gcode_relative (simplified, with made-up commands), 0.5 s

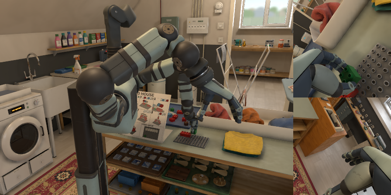R 435 -357 441, 0 0 -100, 100 0 0, 81, tips 13 -10 103, 18 89 104, 3 90 105, -11 90 102. L 434 339 54, 0 0 -100, -38 -92 0, 26, tips 13 -18 104, 20 -57 105, 5 -57 105, -9 -36 47. Base. Camera 311 -975 701, -12 94 -31, 99 12 -2

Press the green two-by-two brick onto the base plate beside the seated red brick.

T2 G91 G1 X-0.7 Y-1.0 Z-17.3 A0.8 B0.7 C1.0 S11.7
